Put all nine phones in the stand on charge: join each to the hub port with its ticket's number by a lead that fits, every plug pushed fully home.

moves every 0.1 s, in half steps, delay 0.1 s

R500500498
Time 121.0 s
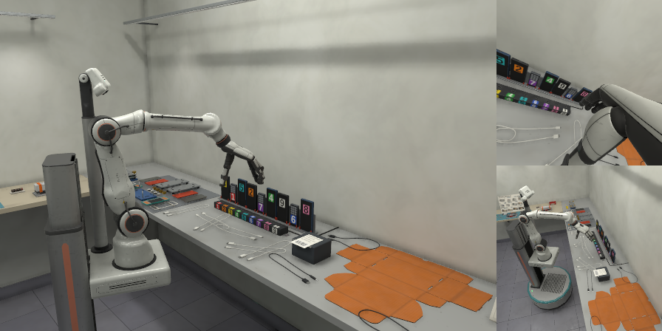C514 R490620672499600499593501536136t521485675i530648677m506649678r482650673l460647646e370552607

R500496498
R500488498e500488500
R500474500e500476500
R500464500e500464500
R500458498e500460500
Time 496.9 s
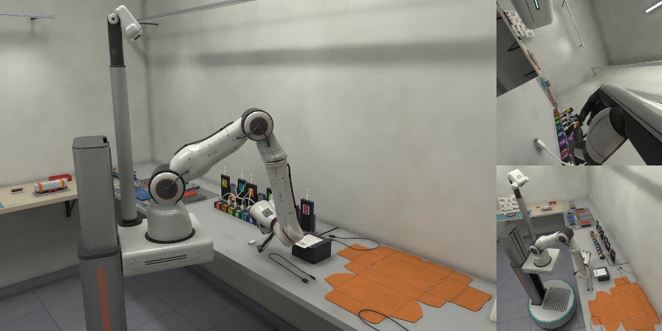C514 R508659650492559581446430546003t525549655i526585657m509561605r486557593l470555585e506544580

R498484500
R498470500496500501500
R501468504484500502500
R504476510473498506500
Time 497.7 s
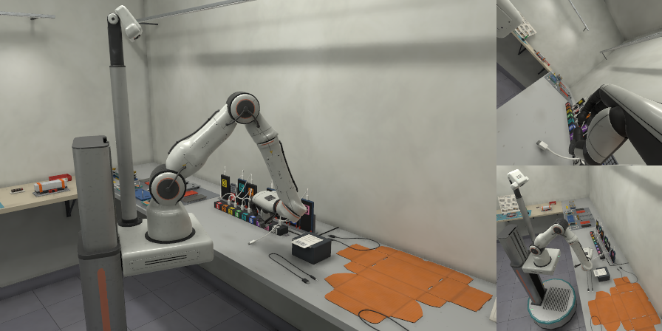C514 R509656653485581557451444567003t525549655i526585657m509561605r486557593l470555585e494530584

R507512521448502502500
R508516523447504500500
R508520525449506496500
R510522527450508492500
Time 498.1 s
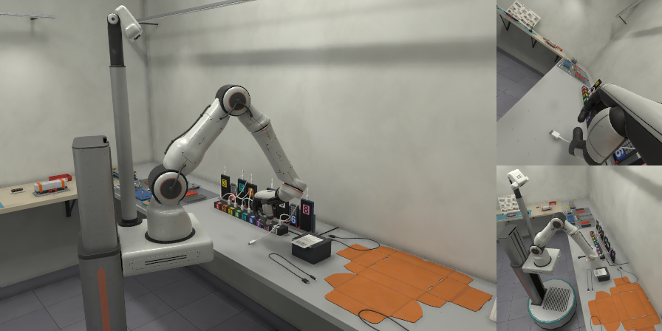C514 R511661655484596521453473584003t525549655i526585657m509561605r486557593l470555585e486525591

R511524529451510487500
R511526529453514483500
R510526527456516481500
R508526527462514480500
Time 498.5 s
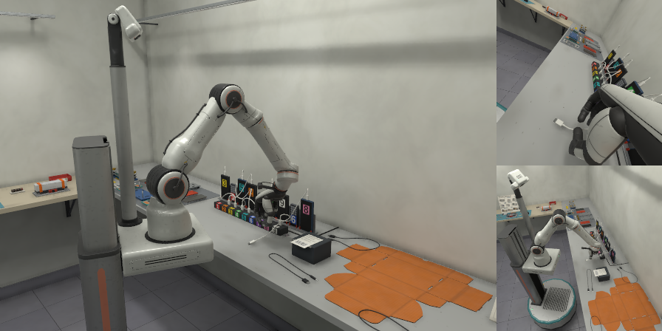C514 R514667660492599485460510591003t525549655i526585657m509561605r486557593l470555585e480524601

R508522523471512480500
R505518517479510481500
R502510510488508486500
R499506504493504491500
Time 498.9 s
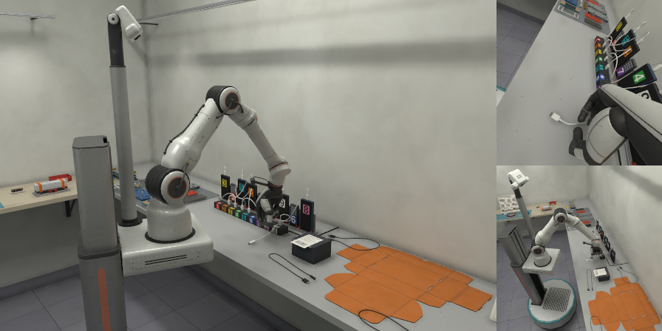C514 R516672663502594465471534589003t525549655i526585657m509561605r486557593l470555585e477526609

R500502500
R500500498500500498500
R499500496500500498500
hold
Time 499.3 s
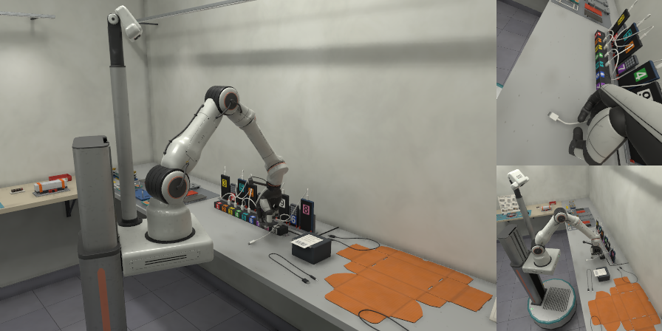C514 R517673664504593462473537589003t525549655i526585657m509561605r486557593l470555585e476526611

hold
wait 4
R497496496
hold
hold
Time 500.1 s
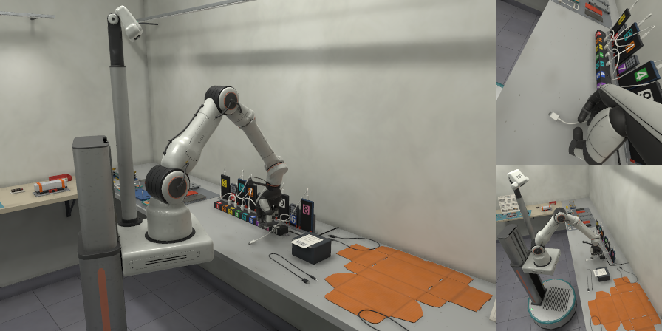C514 R516673664505593462473538589003t525549655i526585657m509561605r486557593l470555585e476526611

hold
R499480496
R497466496502500502500
R491480493508502511500
R484510486512504524500
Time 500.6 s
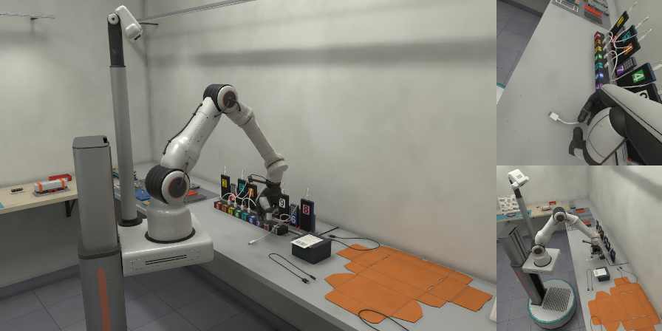C514 R516669664505593463473537589003t525549655i526585657m509561605r486557593l470555585e474524609

R479540483519504533500
R475556482524504537500
R477554483525504532500
R481544485524504527500
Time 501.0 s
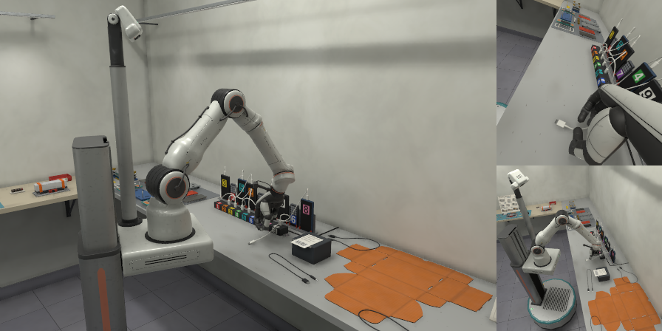C514 R511676662484595475469519593003t525549655i526585657m509561605r486557593l470555585e483530608

R486528490519504517500
R491516493512504510500
R495508495507502505500
hold
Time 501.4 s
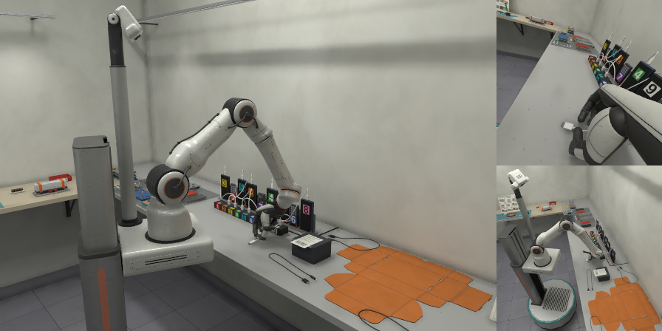C514 R507682661470595489470502595003t525549655i526585657m509561605r486557593l470555585e492537607

hold
hold
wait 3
R497496496503500493500
R495494497506502485500
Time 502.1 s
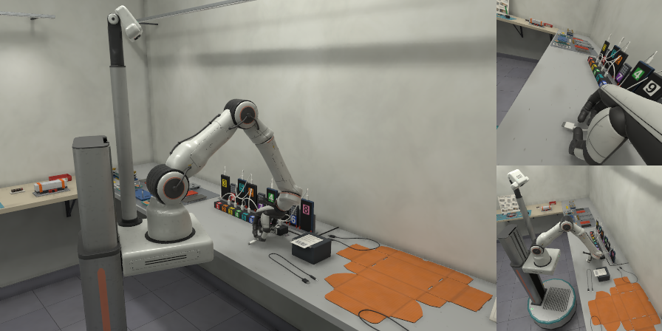C514 R507683661469595490470500596003t525549655i526585657m509561605r486557593l470555585e492538607

R495492497508502476500
R496492499508502472500
R495492497508502472500
R495492497508502472500
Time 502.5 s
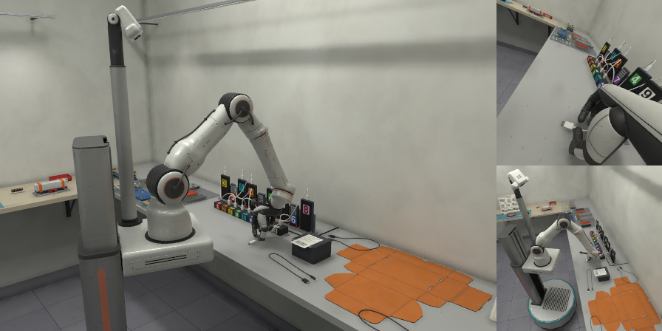C514 R507682661484599495472500596003t525549655i526585657m509561605r486557593l470555585e487531605

R495494497508502474500
R495496497507502481500
R497502496504500489500
R500508498501500496500
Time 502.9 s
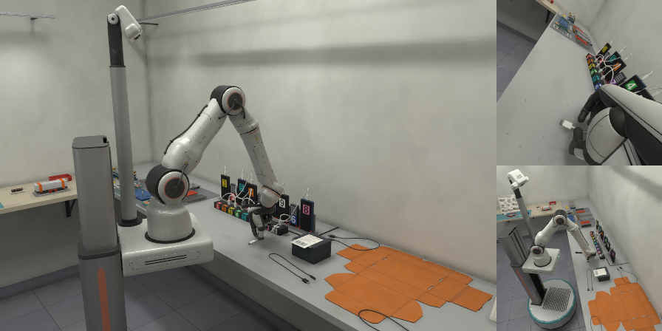C514 R507682661502600501474500596003t525549655i526585657m509561605r486557593l470555585e481525603

R498512498
R498510498
R500508498
R500506498
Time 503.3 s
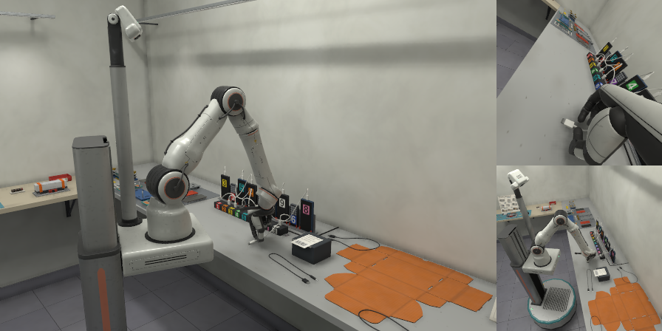C514 R507684661504600501473500596003t525549655i526585657m509561605r486557593l470555585e482526604

hold
R500500498
R500500498
hold
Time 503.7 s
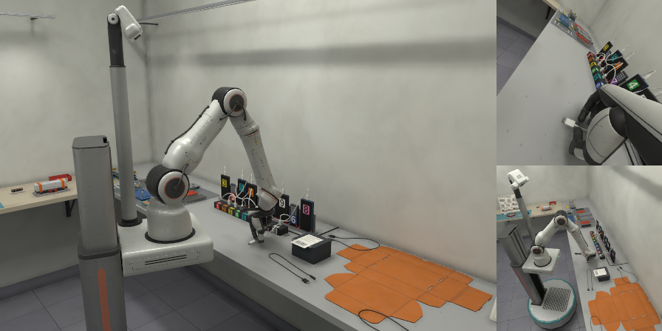C514 R508685661504600501474500596003t525549655i526585657m509561605r486557593l470555585e483527604

hold
hold
Rt499503500i500494500
hold
Rt500503500i501494500
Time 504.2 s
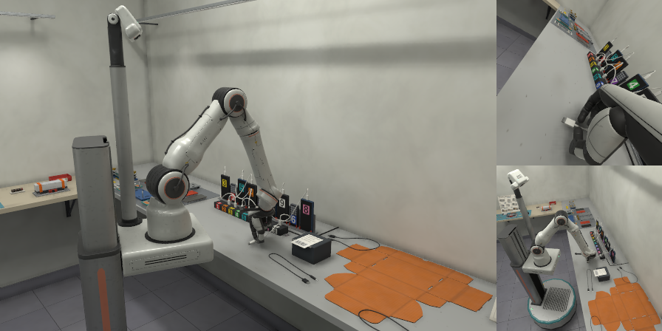C514 R508685661504600501474500596000t524550655i526582657m509561605r486557593l470555585e483527604

Rt500503500i501494499
Rt500504500i500494499
Rt500504500i500496500
Rt500504500
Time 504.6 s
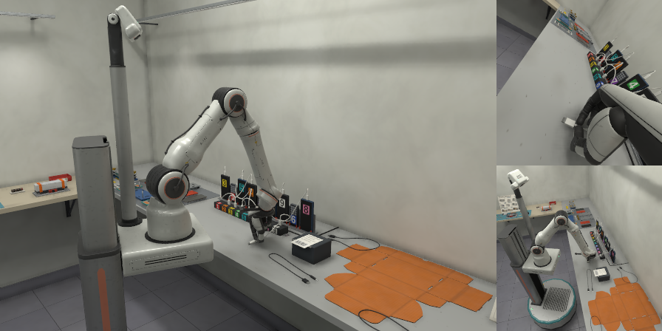C514 R508685661504600501474500596000t524554655i526575657m509561605r486557593l470555585e483527604

Rt500504500
Rt500501499i500498499
Rt501503497i501495497m500501498r500500499l500500498
Rt501507496i502492495m500500495r500500496l501500496
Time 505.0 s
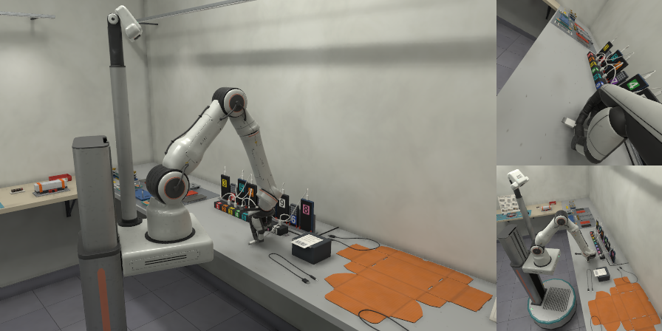C514 R508685661504600501474500596000t524556655i526575657m509561605r486557593l470555585e483527604

Rt501509496i502490495r500500496
Rm500500495r500500496l501501496
Rm500500496r500500496l501501496
R498494498m500500496r500501496
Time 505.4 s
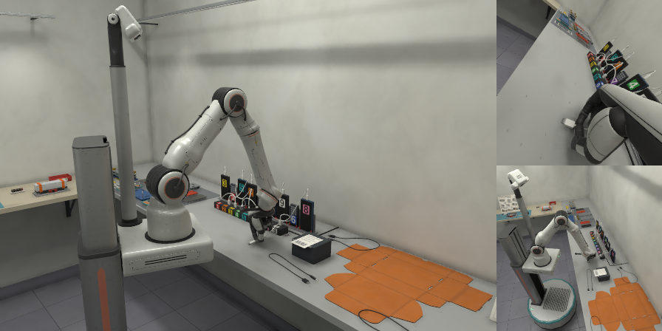C514 R508685661504600501474500596000t524556655i527574657m509562599r486557588l470556580e483527604

R498480498m500500496r500501496l500501497
R498460498m500500496r500501496l500501497
R498440500501500496500m500500496r499501496l500501497
R499426508506496489500m500501496r499501497l500501497
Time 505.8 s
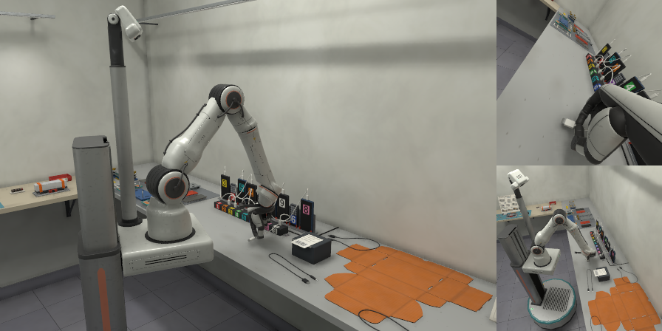C514 R507679661504600502474500596000t524556655i527574657m509562593r486558583l470557575e480524603

R497420521510494476500
R497422533513490468500m500502498r500502498l500501498
R495434547514486461500
R497450559512482462500
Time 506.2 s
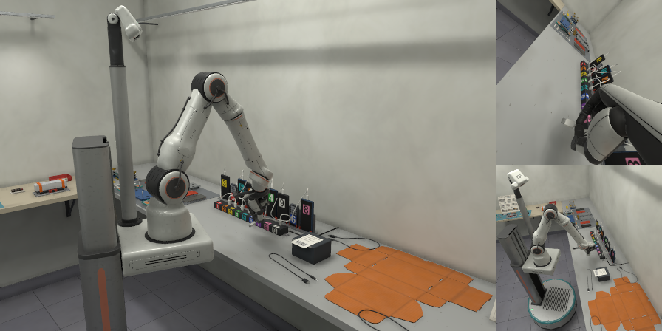C514 R508662667524597511468497595000t524556655i527574657m509564590r486560580l469559573e466514596

R499466569510480462500
R502478577510478464500
R503486585510476464500
R504490588509476464500
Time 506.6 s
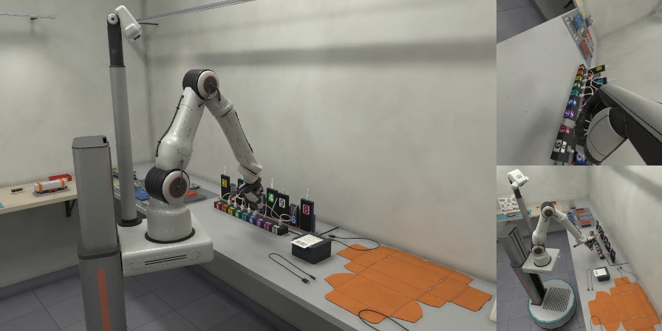C514 R510656684547585523453502588000t524556655i527574657m509564589r486560580l469559572e459512598

R504494588509478464500
R506496588508478462500
R509496582508478462500
R518504564508480462500
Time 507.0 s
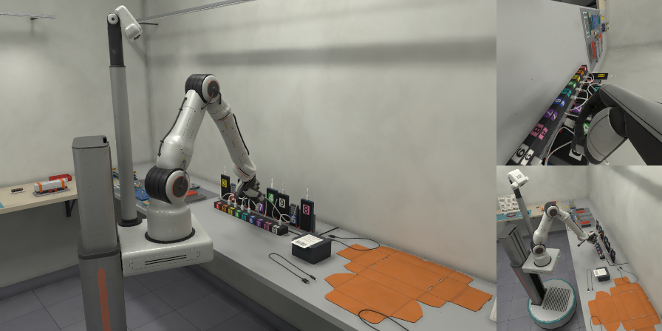C514 R512654704563569535441513580000t524556655i527574657m509564589r486560580l469559572e459516607

R538526522507484470500
R552544486507490479500
R552548470
R540544471
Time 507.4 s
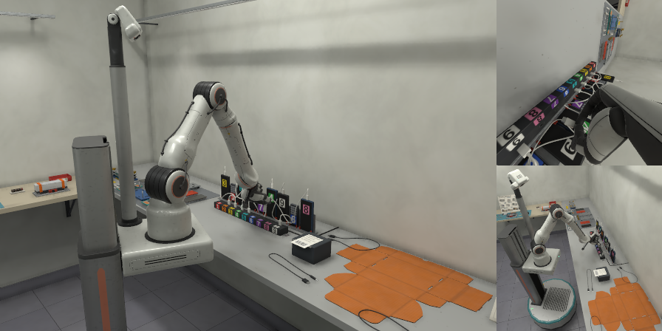C514 R521659708571554544437522575000t524556655i527574657m509564589r486560580l469559572e465522615

R525530482
R515518492
R508508497
hold
